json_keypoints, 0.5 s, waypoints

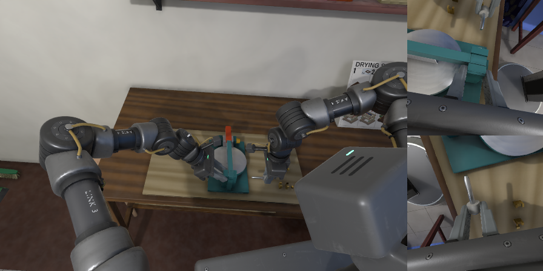R 451 -135 82, 0 0 -100, 98 -21 0, 18. L 481 18 91, -15 -69 -71, -98 21 0, 28. Base. Camera 33 199 806, 66 -15 -74, -18 -98 4
{"right": {"points": [450.8, -135.3, 202.1, 432.2, -131.5, 82.1, 469.1, -139.5, 82.1]}, "left": {"points": [499.4, 100.7, 175.9, 458.0, 23.2, 90.8, 504.8, 13.0, 90.7]}, "base": [0.0, 0.0, 0.000]}

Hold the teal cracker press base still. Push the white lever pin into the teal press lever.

{"right": {"points": [458.5, -91.9, 210.1, 448.6, -90.1, 90.1, 468.3, -94.2, 90.1]}, "left": {"points": [499.1, 101.8, 175.9, 471.2, 21.1, 91.0, 490.7, 16.8, 91.1]}, "base": [0.1, 0.0, 0.001]}
